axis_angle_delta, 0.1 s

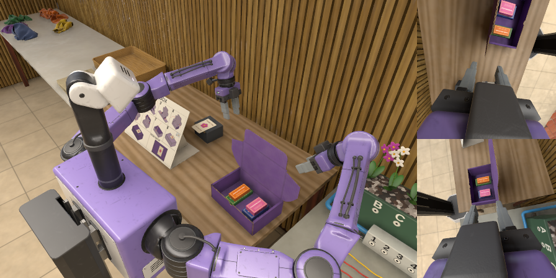R 544 -292 366, 7 64 -76, 99 -12 -1, 44. L 639 101 333, -4 -24 -97, -99 12 1, 44. Base. Camera -153 -574 1043, 54 56 -63, 70 -71 -3

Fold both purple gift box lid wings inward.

right position: 0.7 -0.3 -2.8
left position: -0.1 -0.5 -2.6; rotation: 0.01 0.02 -1.00 0.5
base: 0.0 0.0 0.0
